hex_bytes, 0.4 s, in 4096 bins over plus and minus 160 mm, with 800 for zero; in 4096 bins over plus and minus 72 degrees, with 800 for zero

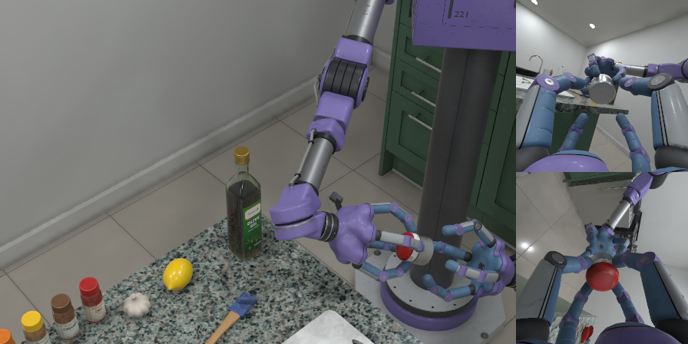R 291 1271 1192, 89 43 11, 40 -67 -62, 55, tips 0 -37 178, 38 0 178, 0 38 178, -36 0 178. L 369 1310 1202, -89 -43 -10, 34 -81 49, 91, tips 0 56 179, 55 0 179, 0 -55 179, -55 0 179. Camera 1360, -1 66 75, 100 2 0

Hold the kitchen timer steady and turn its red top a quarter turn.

7FE7FA8007FB7FC802CC280080080080080080080080080080080080080380483080080080090C8007BD7FF7BF800800800841800841800800
